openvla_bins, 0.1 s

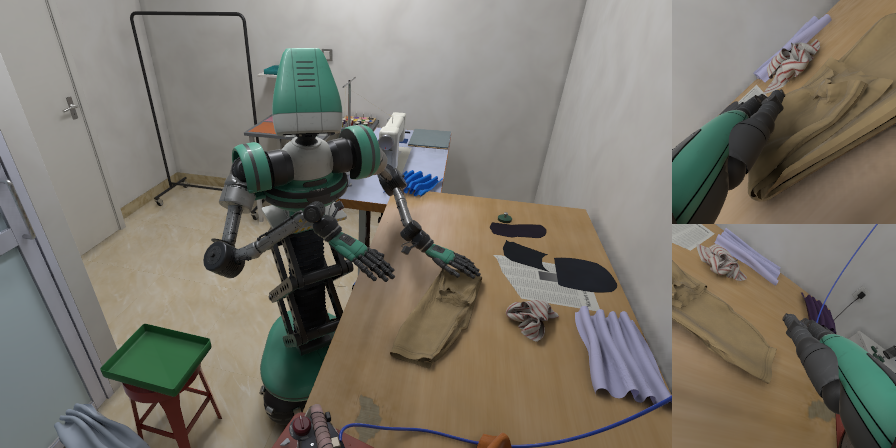R 67 143 1186, 15 89 44, 87 10 -49, 30, tips 56 104 74, 27 144 97, 4 154 102, -18 145 98, -40 123 85. L 406 201 1488, 31 90 31, -79 6 61, 30, tips 56 -104 74, 27 -143 97, 4 -154 101, -18 -145 98, -40 -123 85. Base. Camera 1731, -1 -86 -51

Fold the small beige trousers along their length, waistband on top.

128 128 128 128 128 128 78 128 128 128 128 128 128 128 128 128 128 128 128 128 128 128 128 133 131 128 128 128 80 128 128 128 128 128 128 128 128 128 128 128 128 128 128 128 128 128 128
